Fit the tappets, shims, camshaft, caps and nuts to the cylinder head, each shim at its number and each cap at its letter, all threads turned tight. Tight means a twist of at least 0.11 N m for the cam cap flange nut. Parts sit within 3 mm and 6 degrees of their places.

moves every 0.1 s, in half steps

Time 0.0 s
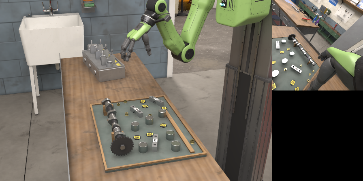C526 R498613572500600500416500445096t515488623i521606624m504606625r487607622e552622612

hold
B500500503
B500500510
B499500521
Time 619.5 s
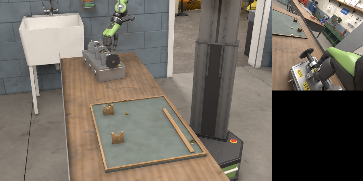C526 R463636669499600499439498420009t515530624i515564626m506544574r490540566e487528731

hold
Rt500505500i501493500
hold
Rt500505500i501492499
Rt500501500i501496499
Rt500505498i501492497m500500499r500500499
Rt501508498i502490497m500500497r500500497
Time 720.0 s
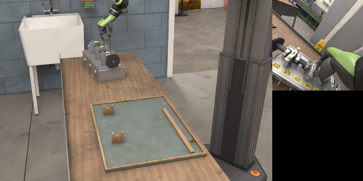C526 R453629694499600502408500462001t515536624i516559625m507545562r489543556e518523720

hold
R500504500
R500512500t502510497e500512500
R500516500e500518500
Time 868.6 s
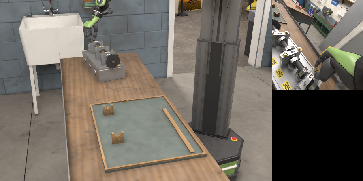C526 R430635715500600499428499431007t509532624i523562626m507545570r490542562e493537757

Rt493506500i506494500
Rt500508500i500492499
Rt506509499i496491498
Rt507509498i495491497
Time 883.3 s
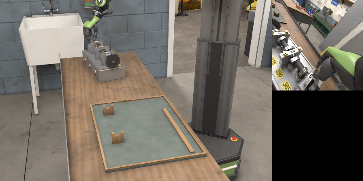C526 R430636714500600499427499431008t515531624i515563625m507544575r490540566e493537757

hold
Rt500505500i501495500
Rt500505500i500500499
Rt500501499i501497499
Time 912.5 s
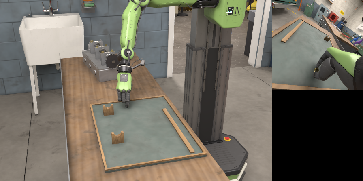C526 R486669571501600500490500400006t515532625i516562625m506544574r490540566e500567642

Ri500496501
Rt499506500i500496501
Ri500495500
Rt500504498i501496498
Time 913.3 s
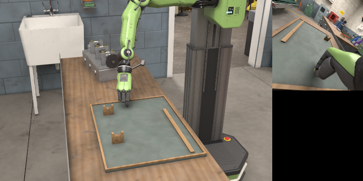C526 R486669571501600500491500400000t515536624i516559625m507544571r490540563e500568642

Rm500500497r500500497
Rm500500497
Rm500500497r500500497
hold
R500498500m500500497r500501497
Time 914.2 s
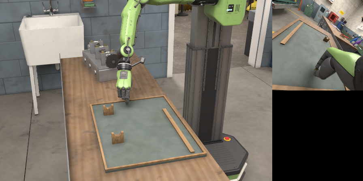C526 R485666571501600500490500400000t515536624i516559625m507544565r490541557e500563642

R502444501e500452500
R502442501e500454500
R503444503e501454498
R502448504e501454498
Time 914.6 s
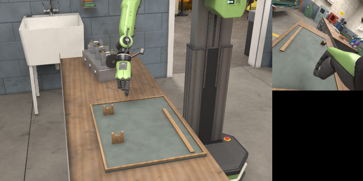C526 R485654570502600500491500400000t515536624i516559625m507544563r490542556e500553642

R503448505e501454498
R503448505e500454500
R503448505e500454500
R502450504e501454498
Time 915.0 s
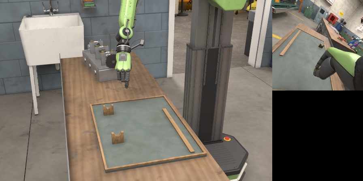C526 R485644570502600500491500400000t515536624i516559625m507544563r490542556e500543642

R502448504e501454498
R502448504e501454498
R502448504e500454500
R503450505e500454500
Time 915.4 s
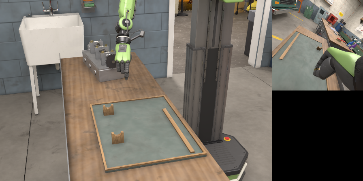C526 R485634570501600500491500400000t515536624i516559625m507544563r490542556e500533642

R503454505e500454500
R502466504e501460498
R500480503e501476498
hold
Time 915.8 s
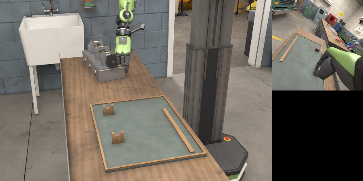C526 R486626571501600500491500400000t515536624i516559625m507544563r490542556e500525642

hold
hold
hold
hold
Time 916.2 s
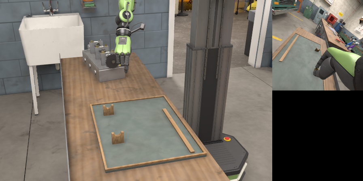C526 R485627571501600500490500400000t515536624i516559625m507544563r490542556e500525642

B498500497
B491500488
B481500474
R498498509 B470501460
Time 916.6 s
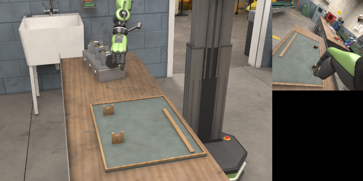C526 R481627577500600501487501401000t515536624i516559625m507544563r490542556e498525650

B461502447
R497496513 B453503437
B447503431
R502496504 B444504427
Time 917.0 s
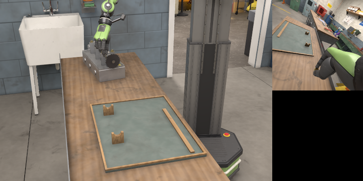C526 R456627631501600500467500405000t515536624i516559625m507544563r490542556e488525691

B444504425
R502498501 B445504427
B448503433
B453503439
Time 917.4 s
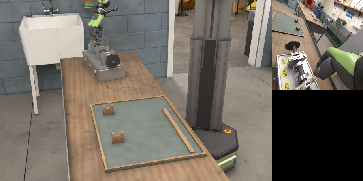C526 R442627690501600499448500415000t515536624i516559625m507544563r490542556e486525742

B462502448
R501500493t503512497m500501500r499501500 B471502461
R501502490 B481501476
R500502487 B491501490
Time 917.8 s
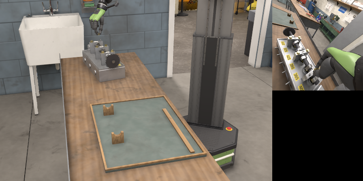C526 R441626720500600499439499420001t517536625i516559625m507545563r489543556e491525771

R500502487503500500500
hold
R500500497
Rt500512496
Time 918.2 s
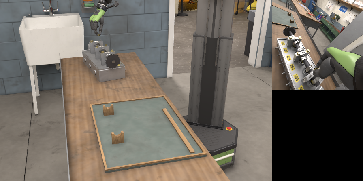C526 R440627718501600500440501420001t517536625i516559625m507545563r489543556e490525771

hold
hold
hold
hold
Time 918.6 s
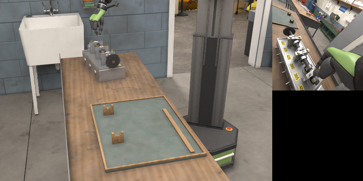C526 R440627719500600500439500420001t516536625i516559625m507545563r489543556e491525771

hold
hold
R503502503 B500500500
R510508503
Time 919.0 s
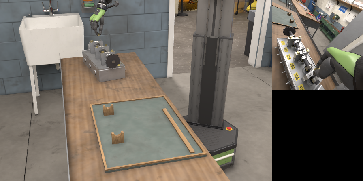C526 R441627719500600500439500420001t516536625i516559625m507545563r489543556e491525771

R516514506499500502500
R513510503
R509504502
R502500501
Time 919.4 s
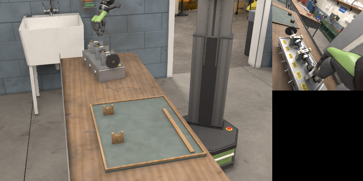C526 R443629720500600499439499420001t516536625i516559625m507545563r489543556e491526774

hold
hold
R501504498
R500514500e500514500
R500520500e500522500
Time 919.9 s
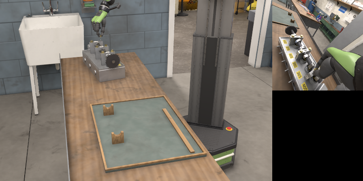C526 R443630720500600499439499420001t516536625i516559625m507545563r489543556e491527774

R500516500e500518500
hold
hold
hold
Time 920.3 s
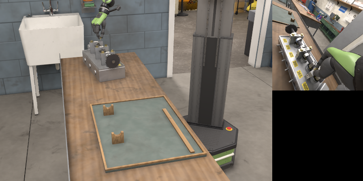C526 R443632720500600499439499420001t516536625i516559625m507545563r489543556e491530774

hold
hold
R500504500
R500512500e500514500
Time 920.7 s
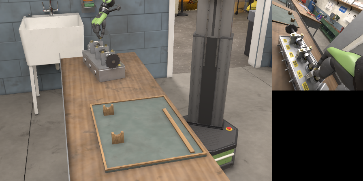C526 R443632720500600499439499420001t516536625i516559625m507545563r489543556e491530774

R500518500e500520500
R501516498e500516500
hold
hold
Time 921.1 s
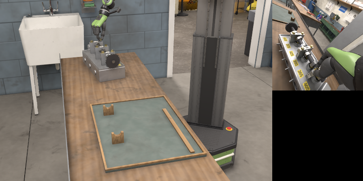C526 R443635720500600499439499420001t516536625i516559625m507545563r489543556e491533773

R502500501
hold
hold
Rt500503499i500497499m500500501r500500501
Rt500496500i500504500m500500502r500499502
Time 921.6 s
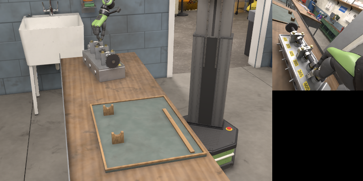C526 R443635720500600499439499420001t516536625i516559625m507545563r489543556e491533774

Rt499495500i501504500m500500503r500499503
Rt495497500i505503500m500500503
Rt491501500i509499500r500500502
Rt489504500i510496500m500500502
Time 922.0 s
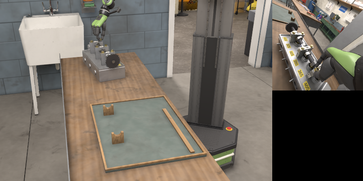C526 R443635720500600499439500420007t512532625i520563625m507545566r489542559e491533774

Rt493506500i507495500r500500501
Rt499507499i502494499m500500502r500500501
Rt505509499i497492498
Rt507510499i495491498r500500501
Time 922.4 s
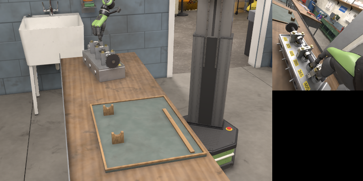C526 R443635720500600499439499420000t506538624i526556624m507545568r489542560e491533774

Rt508507500i496494499
Ri497496499
Rt508506498
Rt508507498i497496498m500500501r500499501
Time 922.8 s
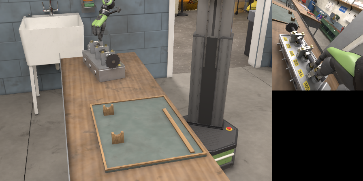C526 R443635720500600499439499420000t507538625i523555625m507545569r489542561e491533774

Rt509507498i496496498
Rt509508497
Rt509508497i497494497
Rt508509497i498493497
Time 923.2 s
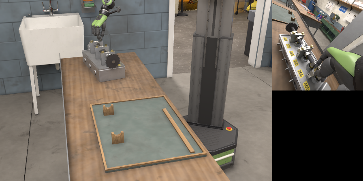C526 R443635720500600499440499420001t512536625i519559625m507545569r489541561e491533774

hold
Rt504500500i498501500
Rt502497500i498504500
Rt502496500i499504500
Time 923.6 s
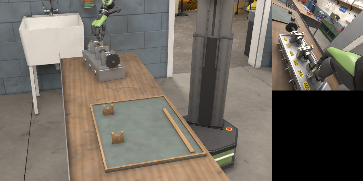C526 R443635720500600499439499420003t516535625i516561625m507545569r489541561e491533774

Rt497497500i502503500
Rt492499500i507500500
Rt488503500i510497500
Rt490505500i510495500
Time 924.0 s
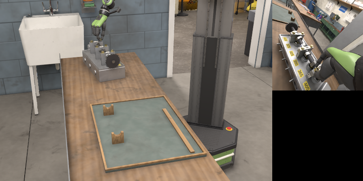C526 R443635720500600499439499420006t510533625i522563625m507545569r489541561e491533774

Rt496507499i505494499
Rt503509499i499492499
Rt507510499i495491498
Rt508507499
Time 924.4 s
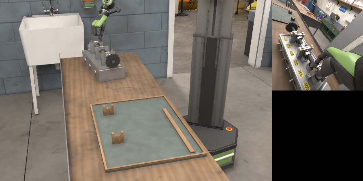C526 R443635720500600499439499420000t506539625i525555625m507545569r489541561e491533774

Rt508506499
Ri498496498
Rt508506498i497496498
Rt508507498i496496498
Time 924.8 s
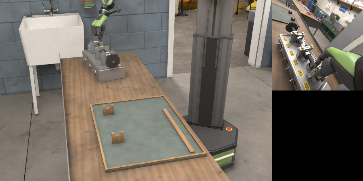C526 R443635720500600499439499420000t508538625i523556625m507545569r489541561e491533774

Rt509507498i496495498
Rt509508498i496494498
Ri497493498
Rt507509497
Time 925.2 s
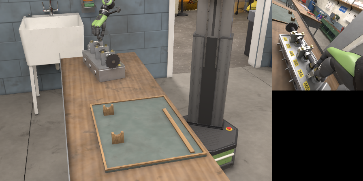C526 R443635720500600499439499420001t513536625i517559626m507545569r489541561e491533774

Rt504500499i498500500
Rt503498499i499503499
Rt503496499i499504499
Rt500497500i501503500
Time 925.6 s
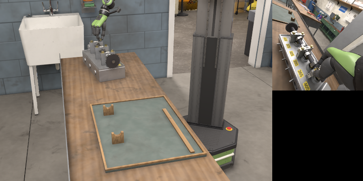C526 R443635720500600499440499420004t516534625i516561625m507545570r489541561e491533774

Rt494498500i505502500
Rt489502500i510498500
Rt488505500i511495500
Rt493507500i507494500
